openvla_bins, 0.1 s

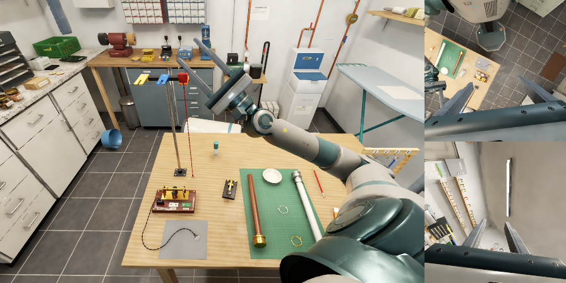R -57 -228 495, -71 -70 -10, 69 -66 -28, 54. L -235 -116 196, 0 77 64, -82 37 -44, 128. Camera 750, 0 -76 -65

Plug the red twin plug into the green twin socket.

125 131 133 124 124 141 107 128 128 128 128 128 128 255
